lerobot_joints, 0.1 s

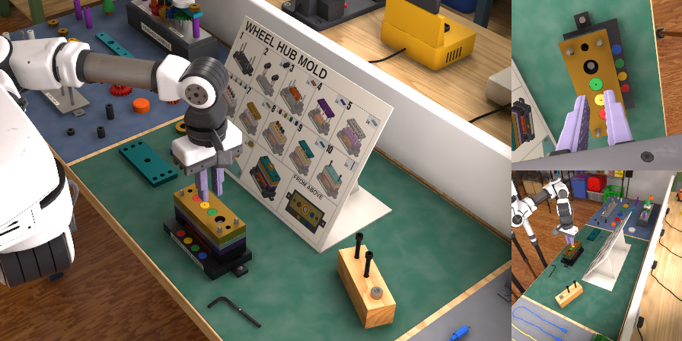R joints -79 100 79 132 75 91 39, 580 67 1014, 0 0 -100, -100 5 0, 18. Torso joints 672. Base. Camera 56 -748 1861, 47 61 -64, 79 -61 0
{"j1.pos": -78.8, "j2.pos": 99.7, "j3.pos": 79.2, "j4.pos": 131.9, "j5.pos": 75.4, "j6.pos": 91.2, "j7.pos": 38.7, "grip.pos": 16, "t1.pos": 672.1, "forward.pos": 0.0, "left.pos": 0.0, "turn_left.pos": 0.0}

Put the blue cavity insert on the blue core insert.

{"j1.pos": -81.5, "j2.pos": 99.0, "j3.pos": 78.0, "j4.pos": 127.2, "j5.pos": 75.3, "j6.pos": 94.3, "j7.pos": 52.2, "grip.pos": 33, "t1.pos": 672.2, "forward.pos": 0.0, "left.pos": -0.2, "turn_left.pos": 0.0}
